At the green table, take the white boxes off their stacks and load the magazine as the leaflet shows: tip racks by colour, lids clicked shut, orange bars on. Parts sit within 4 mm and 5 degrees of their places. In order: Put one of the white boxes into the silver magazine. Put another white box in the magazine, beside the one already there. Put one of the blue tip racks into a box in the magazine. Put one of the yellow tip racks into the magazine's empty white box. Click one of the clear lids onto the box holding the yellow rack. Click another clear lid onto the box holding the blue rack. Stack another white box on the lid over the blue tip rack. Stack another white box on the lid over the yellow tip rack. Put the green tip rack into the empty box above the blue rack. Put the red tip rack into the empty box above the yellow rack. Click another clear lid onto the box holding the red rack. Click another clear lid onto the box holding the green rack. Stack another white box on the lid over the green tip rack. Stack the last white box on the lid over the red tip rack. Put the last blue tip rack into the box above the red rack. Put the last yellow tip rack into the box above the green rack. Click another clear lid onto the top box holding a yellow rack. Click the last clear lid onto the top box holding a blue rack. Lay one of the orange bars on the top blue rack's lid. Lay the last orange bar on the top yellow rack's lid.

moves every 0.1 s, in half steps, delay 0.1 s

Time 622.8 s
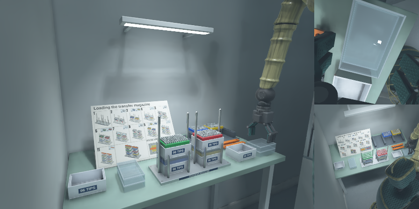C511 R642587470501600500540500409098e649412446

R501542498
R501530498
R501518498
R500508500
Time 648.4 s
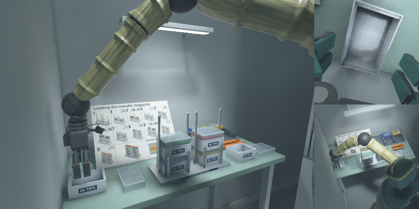C511 R436583393501600500538500407098e521441391

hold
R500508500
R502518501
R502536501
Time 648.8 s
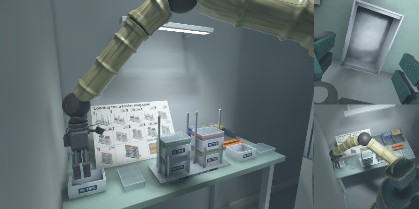C511 R436585393501600500538500407098e521442391

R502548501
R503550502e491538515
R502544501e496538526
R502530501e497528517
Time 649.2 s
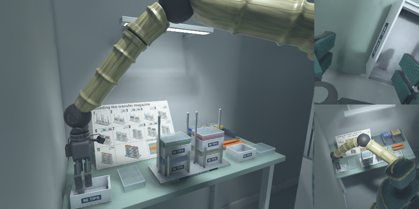C511 R437595394501600500538500407098e519450394

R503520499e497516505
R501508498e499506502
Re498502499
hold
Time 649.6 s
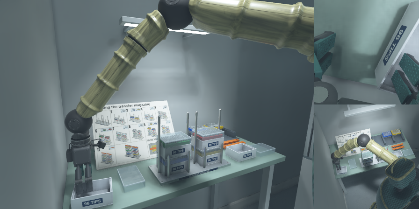C511 R437598394501600500538500407098e518452395

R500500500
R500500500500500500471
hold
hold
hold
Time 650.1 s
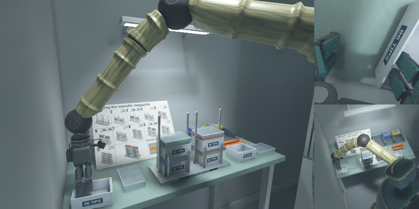C511 R437598394501600500538500407069e518452395

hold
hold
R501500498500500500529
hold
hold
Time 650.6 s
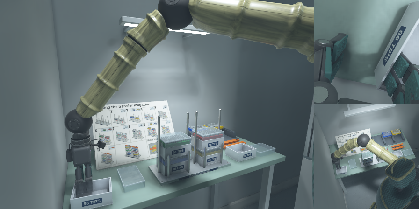C511 R437598394501600500538500407078e518452394

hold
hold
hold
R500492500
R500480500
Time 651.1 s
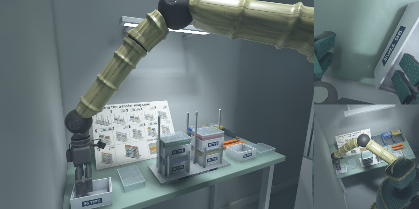C511 R437598394501600500538500407098e519452394

R498462499
R498442499
R498438499
R498452499
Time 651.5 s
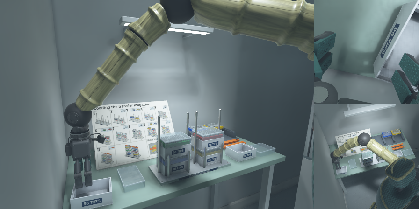C511 R437589394501600500538500407098e521444394

R498474499
R498490499
R500498500
hold
